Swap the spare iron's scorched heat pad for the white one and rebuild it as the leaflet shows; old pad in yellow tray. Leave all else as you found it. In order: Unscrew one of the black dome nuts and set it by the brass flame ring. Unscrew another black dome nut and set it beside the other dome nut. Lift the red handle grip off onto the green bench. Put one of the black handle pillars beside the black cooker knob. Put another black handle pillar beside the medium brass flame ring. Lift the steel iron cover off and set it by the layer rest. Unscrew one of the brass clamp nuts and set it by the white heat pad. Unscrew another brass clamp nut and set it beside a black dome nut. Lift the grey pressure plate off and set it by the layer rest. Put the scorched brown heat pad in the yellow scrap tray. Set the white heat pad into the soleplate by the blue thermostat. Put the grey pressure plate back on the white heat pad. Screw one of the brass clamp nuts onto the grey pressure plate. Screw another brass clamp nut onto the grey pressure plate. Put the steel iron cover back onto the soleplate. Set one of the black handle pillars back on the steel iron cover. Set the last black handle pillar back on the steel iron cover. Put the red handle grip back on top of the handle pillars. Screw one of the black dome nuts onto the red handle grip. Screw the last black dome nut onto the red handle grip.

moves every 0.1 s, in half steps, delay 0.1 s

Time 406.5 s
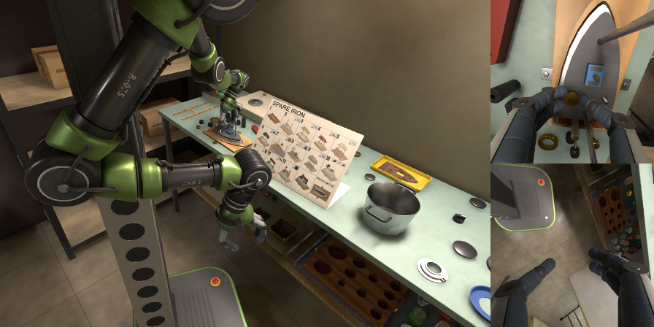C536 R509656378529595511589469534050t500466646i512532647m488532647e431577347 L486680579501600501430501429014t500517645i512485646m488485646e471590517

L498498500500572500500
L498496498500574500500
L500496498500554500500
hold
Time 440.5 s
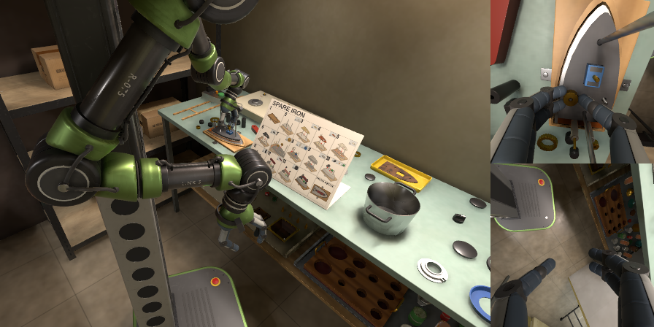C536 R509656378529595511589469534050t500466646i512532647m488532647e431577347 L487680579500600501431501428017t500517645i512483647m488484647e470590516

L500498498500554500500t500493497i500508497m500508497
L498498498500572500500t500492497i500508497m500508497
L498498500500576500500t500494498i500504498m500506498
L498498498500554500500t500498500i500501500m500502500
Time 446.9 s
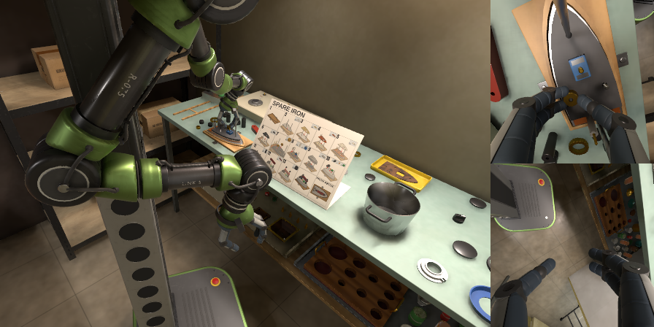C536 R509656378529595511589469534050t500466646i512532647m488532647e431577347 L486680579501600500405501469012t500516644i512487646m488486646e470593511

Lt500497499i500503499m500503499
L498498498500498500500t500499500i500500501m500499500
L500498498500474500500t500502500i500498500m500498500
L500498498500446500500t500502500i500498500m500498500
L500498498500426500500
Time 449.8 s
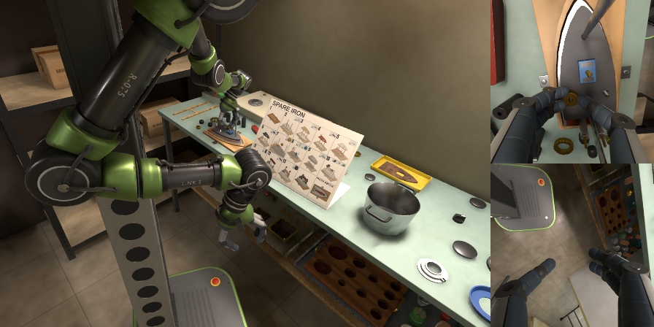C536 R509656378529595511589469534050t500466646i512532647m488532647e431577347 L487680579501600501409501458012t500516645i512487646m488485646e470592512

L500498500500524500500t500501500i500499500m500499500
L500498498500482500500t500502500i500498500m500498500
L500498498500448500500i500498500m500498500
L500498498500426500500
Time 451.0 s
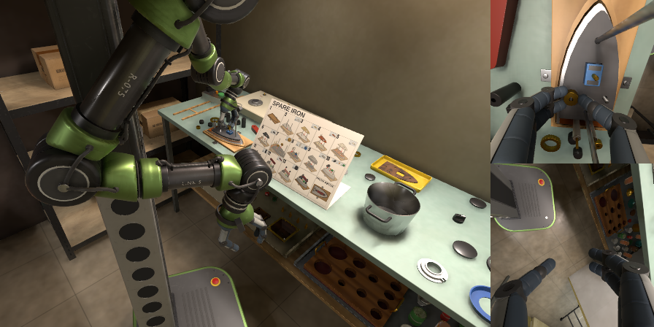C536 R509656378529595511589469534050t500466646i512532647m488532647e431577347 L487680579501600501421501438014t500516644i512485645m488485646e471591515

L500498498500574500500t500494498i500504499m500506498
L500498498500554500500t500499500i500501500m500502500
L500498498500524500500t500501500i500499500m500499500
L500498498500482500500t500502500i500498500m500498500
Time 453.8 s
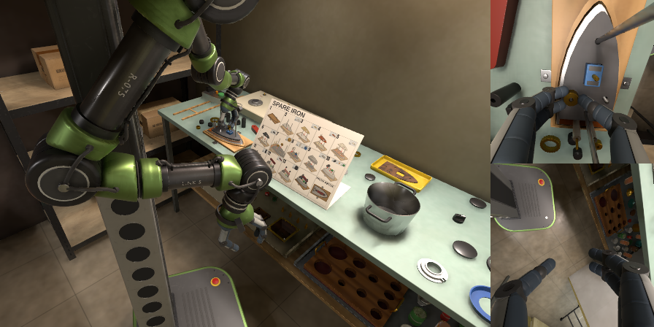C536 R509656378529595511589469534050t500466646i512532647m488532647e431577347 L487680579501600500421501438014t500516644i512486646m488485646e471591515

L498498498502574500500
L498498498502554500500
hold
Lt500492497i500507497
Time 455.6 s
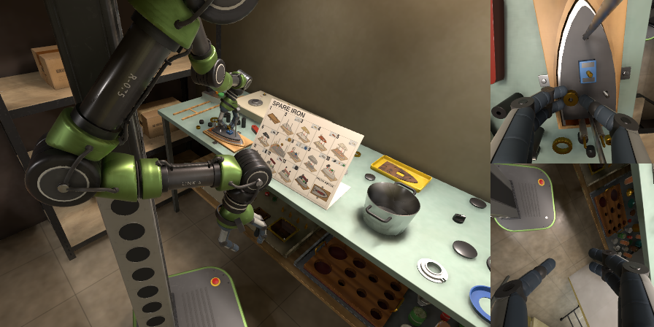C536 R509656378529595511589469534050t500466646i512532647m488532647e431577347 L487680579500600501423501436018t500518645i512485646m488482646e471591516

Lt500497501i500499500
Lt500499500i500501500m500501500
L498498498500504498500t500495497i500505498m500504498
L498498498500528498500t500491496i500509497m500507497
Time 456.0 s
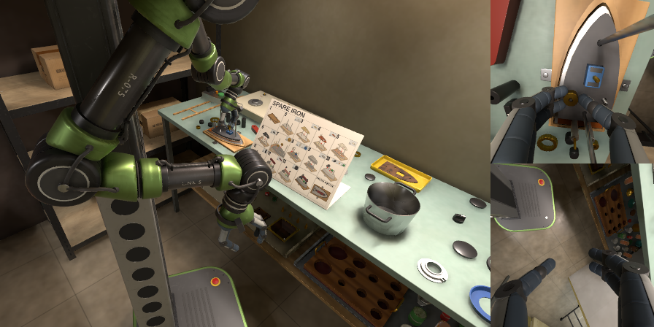C536 R509656378529595511589469534050t500466646i512532647m488532647e431577347 L487680579500600501430501428015t500517646i512485647m488484647e471590517

L498498500500554500500
L498498500500572500500i500509497m500507498
L498498500500576500500t500494498i500506498m500505499
L498496498502554500500t500498500i500502500m500501500
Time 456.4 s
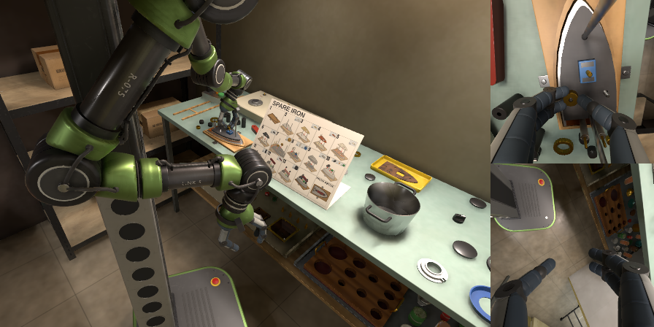C536 R509656378529595511589469534050t500466646i512532647m488532647e431577347 L487680579501600500409501458012t500516645i512487646m488486646e471592512

L498498498502524500500t500501500i500499500m500499500
L500498498502482500500t500502500i500497500m500497500
L500498498500448500500t500502500
L500498498500426500500
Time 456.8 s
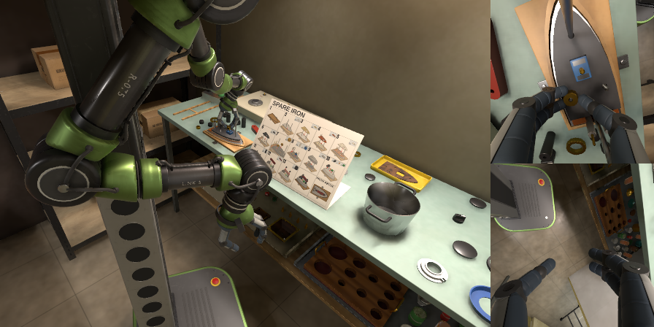C536 R509656378529595511589469534050t500466646i512532647m488532647e431577347 L487680579501600501410502457017t500518645i512485647m488483646e470592512

L500498498500422500500i500501500m500504500
L500498498500444500500t500501500i500501500
L500498498m500501500
Lt500497499i500503499m500502499
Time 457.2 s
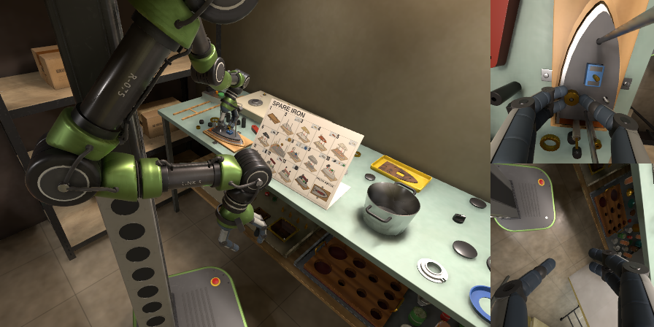C536 R509656378529595511589469534050t500466646i512532647m488532647e431577347 L487680579501600501430502429017t500519645i512485647m488484647e470590516

L498498496498506500500t500494498i500505498m500503498
L498498498500530500500t500493498i500506498m500505498
L498498498500554500500i500504498m500504498
L498498498500572500500t500495498i500506498m500505498
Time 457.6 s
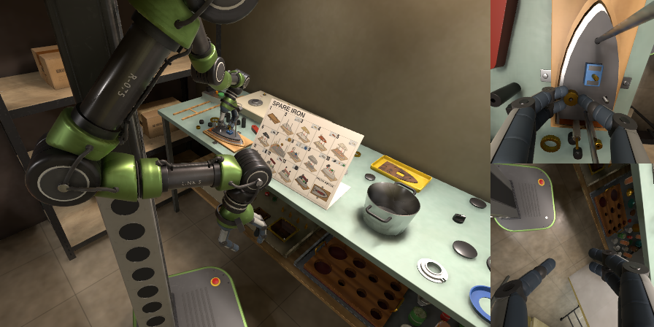C536 R509656378529595511589469534050t500466646i512532647m488532647e431577347 L487680579501600501421501438014t500516644i512486646m488485646e471591515

L498498498500574500500i500504499m500504499
L500498498500554500500t500499500i500502500m500501500
L500498498500524500500t500501500i500499500m500499500
L500498498502482500500t500502500i500498500m500498500
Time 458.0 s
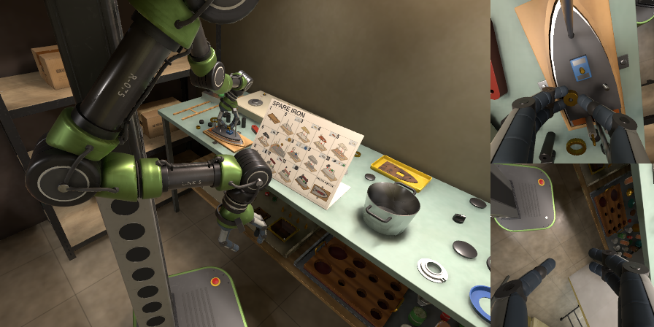C536 R509656378529595511589469534050t500466646i512532647m488532647e431577347 L486680579501600500405501468015t500517644i512485647m488484646e470593511

L500498498502448500500
L500498498500426500500
L500498498500424500500t500499501i500504500m500504500
L500498496498446500500t500498501
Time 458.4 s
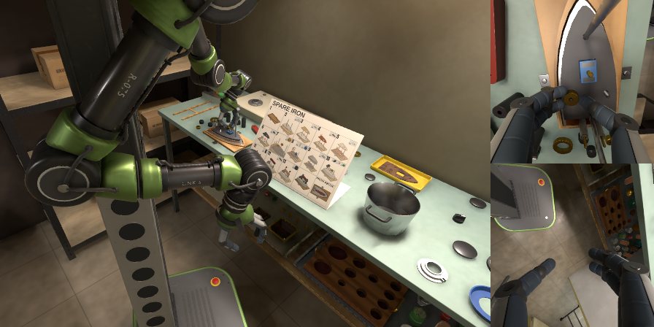C536 R509656378529595511589469534050t500466646i512532647m488532647e431577347 L487680579501600501423501437017t500518644i512484646m488483646e471591515

hold
L498498498t500501500i500501500m500499500
L498498498500504500500t500496498i500504498m500504498
L498498498500528500500t500491496i500508497m500508497
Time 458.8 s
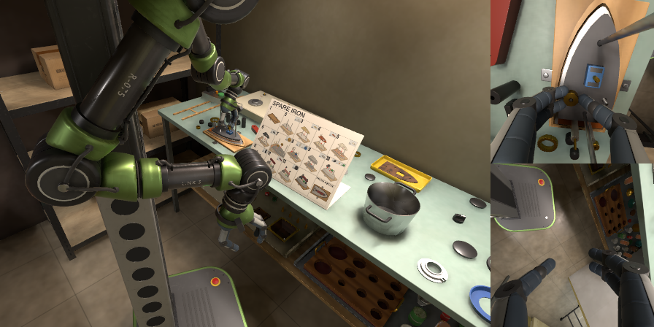C536 R509656378529595511589469534050t500466646i512532647m488532647e431577347 L487680579501600500431501428016t500518645i512486647m488484647e471590517

L498498498502554500500t500489496i500509497m500510497
L498498500500572500500
L498498500500574500500t500495498i500505498m500505498
L498498500500554502500t500499499i500501499m500501499
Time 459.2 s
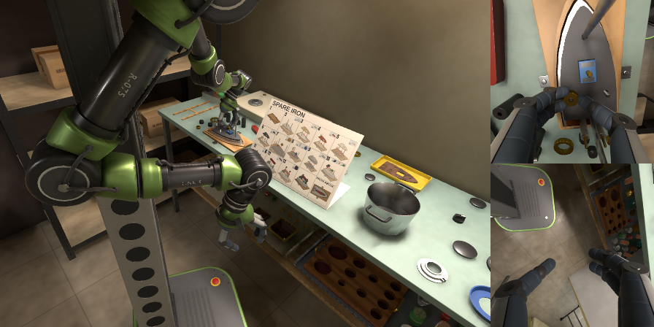C536 R509656378529595511589469534050t500466646i512532647m488532647e431577347 L487680579501600500409501458012t500516644i512487646m488486646e471592512

L498498498502524500500t500501500i500499500m500499500
L498498498502482500500t500502500i500498500m500497500
L500498498500448500500t500502500
L500498498500426500500i500499500
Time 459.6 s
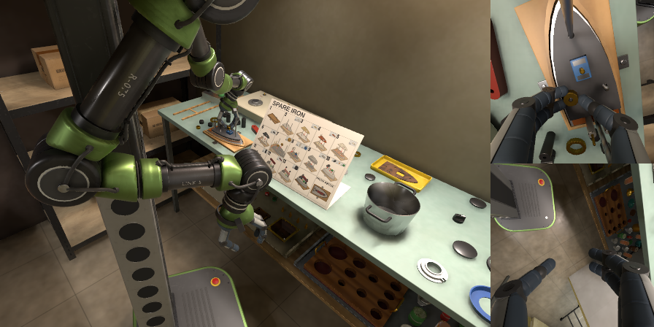C536 R509656378529595511589469534050t500466646i512532647m488532647e431577347 L486680579501600501408501462016t500518644i512485646m488484646e470593511

L500498498500422500500t500498501
L500498496500444500500
Lm500499500
Lt500500499i500502500m500501500
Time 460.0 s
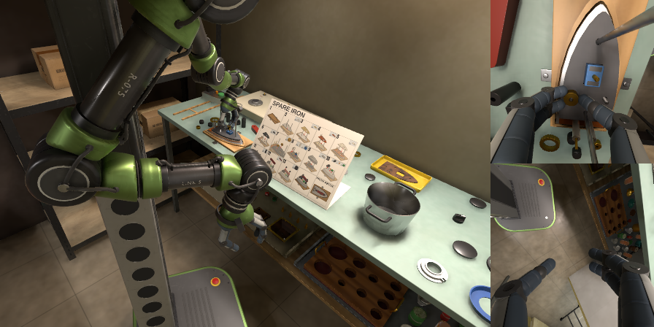C536 R509656378529595511589469534050t500466646i512532647m488532647e431577347 L487680579501600501431501428017t500517645i512484647m488482646e470590516

L498498498500506500500t500497498i500505498m500504499
L498498500500530500500t500496498
L498498500500554500500m500505499
L498498498500572500500t500495499i500506499
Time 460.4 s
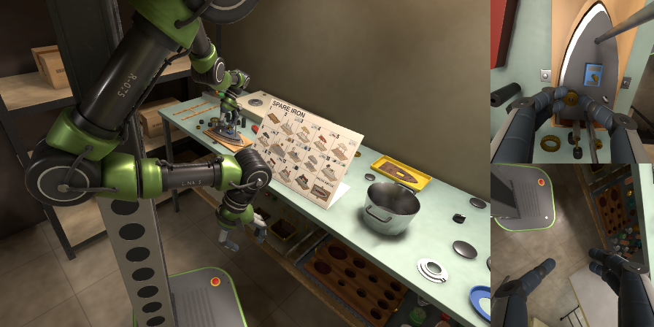C536 R509656378529595511589469534050t500466646i512532647m488532647e431577347 L487680579501600501421501438015t500516644i512486646m488484646e471591515

L498498498500574500500i500504499
L498498498500554500500t500499500i500501500m500501500
L500498498500524500500t500501500i500499500m500499500
L500498498502482500500t500502500i500498500m500498500
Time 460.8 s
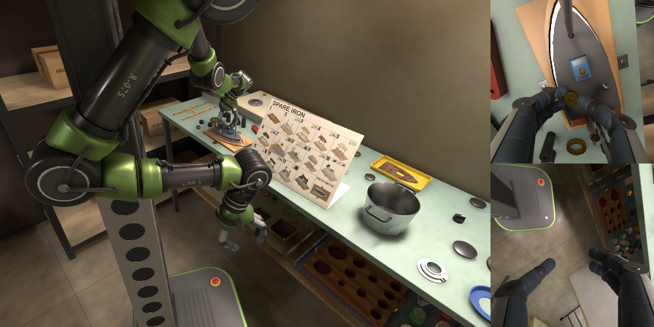C536 R509656378529595511589469534050t500466646i512532647m488532647e431577347 L486680579501600500405501468016t500517645i512485647m488483646e470593511

L500498498502448500500
L500498498500426500500
L500498498500422500500t500498501i500504500m500504500
L500498498498446500500t500497501i500505500
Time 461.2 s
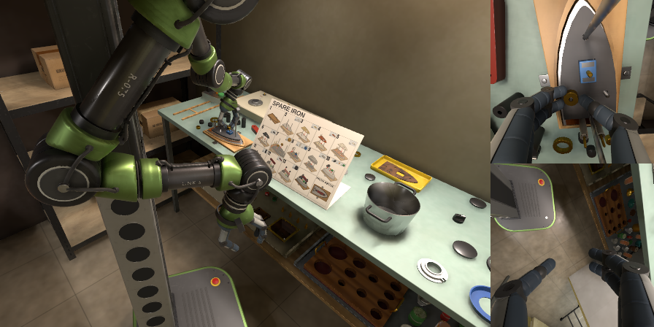C536 R509656378529595511589469534050t500466646i512532647m488532647e431577347 L487680579501600501423501437018t500518645i512484647m488482646e471591515

Lm500504500
Lt500501500i500499500m500505500
L498500498500504500500t500496498i500504498m500502499
L498500498500528500500t500491496i500508497m500506498
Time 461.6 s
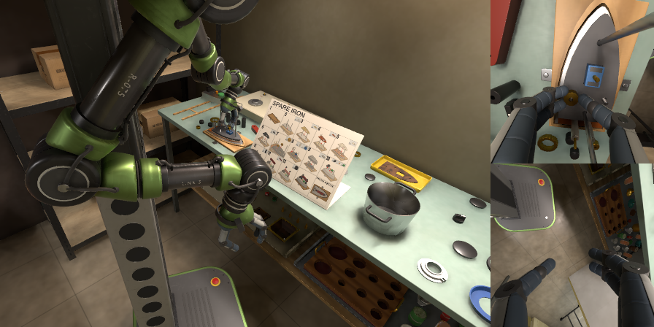C536 R509656378529595511589469534050t500466646i512532647m488532647e431577347 L487680579501600501430501428015t500518646i512486647m488485647e471590517

L498500498500554500500t500489496i500509497m500507497
L498498498500572500500
L498498500502574500500
L498498500502554500500
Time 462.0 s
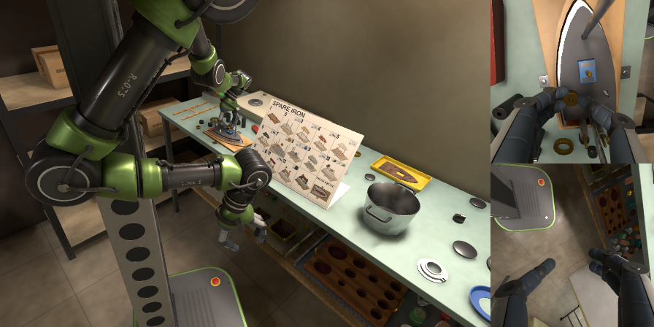C536 R509656378529595511589469534050t500466646i512532647m488532647e431577347 L487680579501600500412501453012t500515645i512487647m488486646e471591514

hold
hold
L500498498
hold
hold
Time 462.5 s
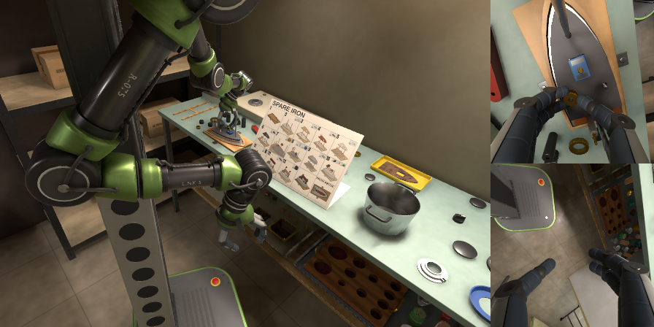C536 R509656378529595511589469534050t500466646i512532647m488532647e431577347 L486680579501600501405501469012t500515645i512487647m488485646e470593510

Lt500496499i500504499m500503499
L500498498500496500500t500499500i500500501m500501500
L500498498500474500500t500501500i500498500m500498500
L500498498500446500500t500503500i500497500m500497500
L500498498500426500500i500497499
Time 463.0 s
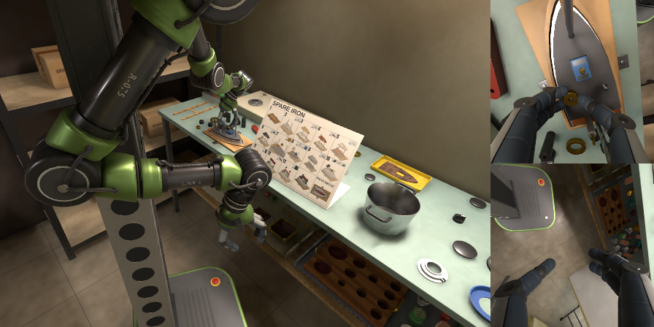C536 R509656378529595511589469534050t500466646i512532647m488532647e431577347 L487680579501600501410501457016t500517645i512485647m488483647e470592512

L500498498500424500500t500499500i500503500m500502500
L500498498498446500500t500494499i500506499m500505499
Lt500492498i500508498m500506498
hold
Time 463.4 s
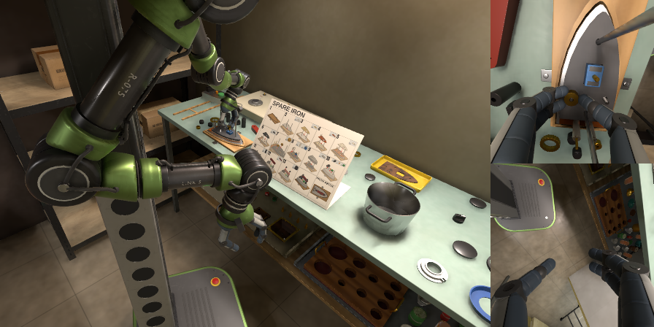C536 R509656378529595511589469534050t500466646i512532647m488532647e431577347 L487680579501600501430501428014t500516645i512486647m488484647e471590517

L498498498500504500500t500493497i500507497m500506498
L498498498500528500500t500492497i500507497m500507498
L498498498502554500500t500491497i500508497m500508498
L498498498502572500500t500492497
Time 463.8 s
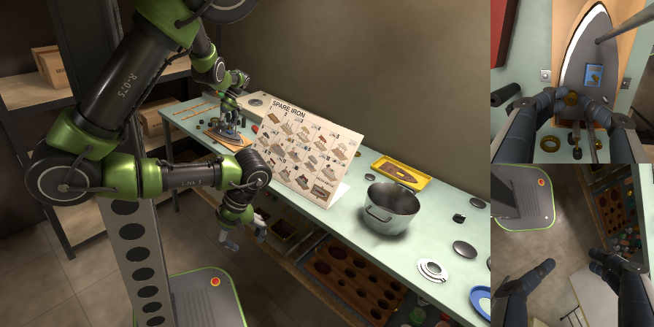C536 R509656378529595511589469534050t500466646i512532647m488532647e431577347 L487680579501600500422501438013t500516645i512487647m488485646e471591515

L498498498500576500500t500494498i500506498m500505498
L498498498500554502500t500498499i500502499m500502499
L498498498500524500500t500501500i500499500m500499500
L500498498500482500500t500502500i500498500m500498500
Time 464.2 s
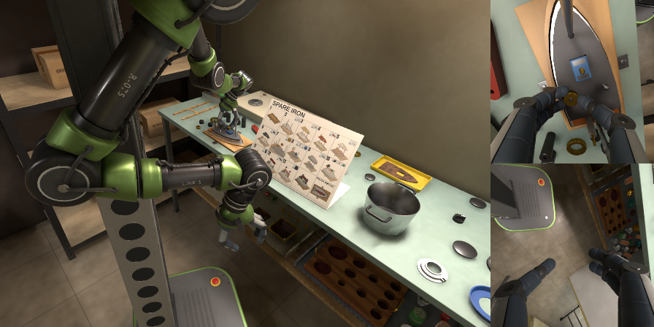C536 R509656378529595511589469534050t500466646i512532647m488532647e431577347 L486680579501600500405501467014t500516645i512486647m488484647e470593511

L500498498500448500500t500503500i500498500m500497500
L500498498500426500500i500498500
L500498498500422500500t500496500i500505500m500505500
L500498498500446500500t500496501m500505500
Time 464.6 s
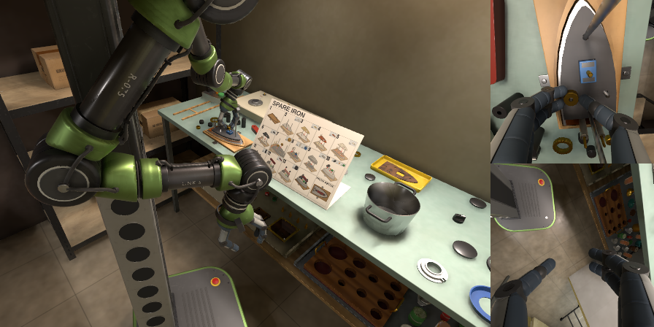C536 R509656378529595511589469534050t500466646i512532647m488532647e431577347 L487680579501600501423501436018t500519645i512484647m488482647e471591515

Lm500505500
Lt500499500i500502500m500501500
L498498498500504500500t500494497i500506497m500504498
L498498498500528500500t500489495i500510496m500508497
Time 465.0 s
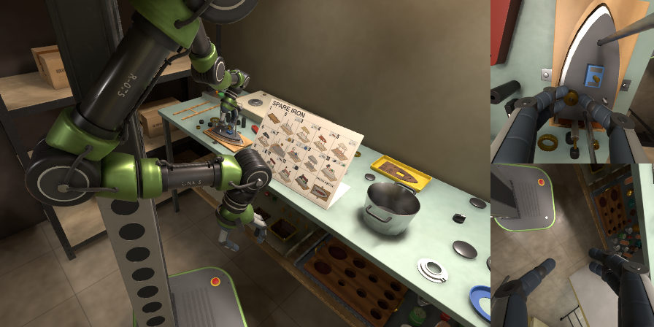C536 R509656378529595511589469534050t500466646i512532647m488532647e431577347 L487680579501600501430501428015t500517646i512486648m488484647e471590517

L498500498500554500500t500485493i500513494m500512495
L498498500500572500500t500489496i500511496m500509497
L498498500500574500500t500494498i500506498m500505499
L498496500500554500500t500498500i500502500m500501500
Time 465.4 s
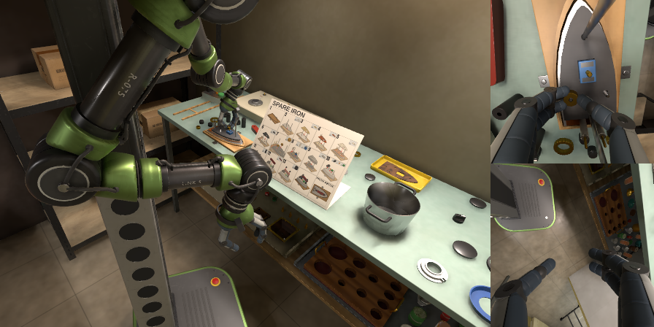C536 R509656378529595511589469534050t500466646i512532647m488532647e431577347 L487680579501600500409501458012t500516645i512487647m488486646e471592512

L500498498502524500500t500501500i500499500m500499500
L500498498502482500500t500502500i500498500m500498500
L500500498502448500500t500503500i500497500m500496500
L500498498500426500500t500503500i500497500
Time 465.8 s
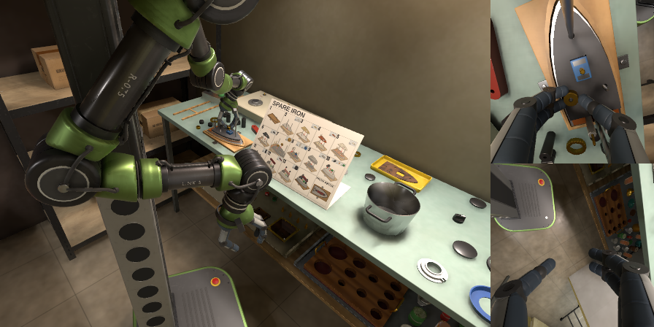C536 R509656378529595511589469534050t500466646i512532647m488532647e431577347 L487680579501600501410502457017t500518645i512485647m488483647e470592512

L500498498500422500500t500499500i500502500m500505500
L500498496498444500500t500499500i500502499
Lt500499500
Lt500497499i500503499m500502499
